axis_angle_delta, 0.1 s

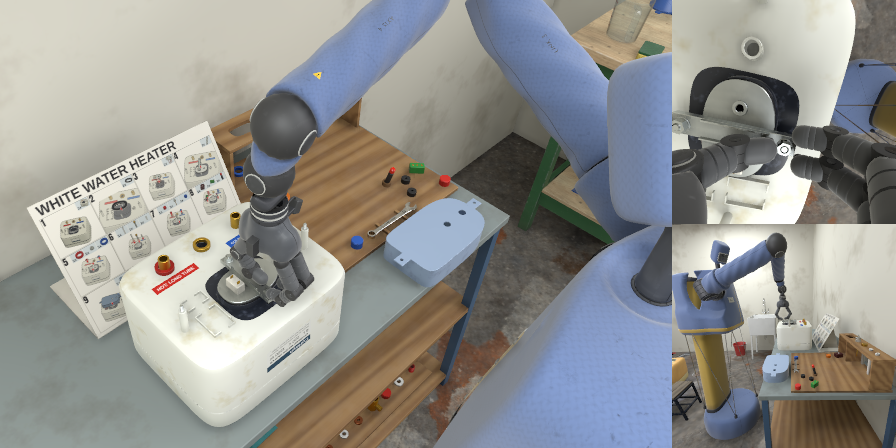R 566 80 240, 1 0 -100, -98 -22 -1, 13, tips 0 -18 159, 15 17 160, -15 17 160. Base. Camera -12 527 1113, 50 -52 -70, -67 -74 7

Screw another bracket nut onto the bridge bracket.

position: 0.3 0.2 0.1; rotation: 0.00 0.00 1.00 24.0; gripper: 1.3; thumb: 0.0 0.0 0.0; index: 0.0 0.0 0.0; middle: 0.0 0.0 0.0
base: 0.0 0.0 0.0
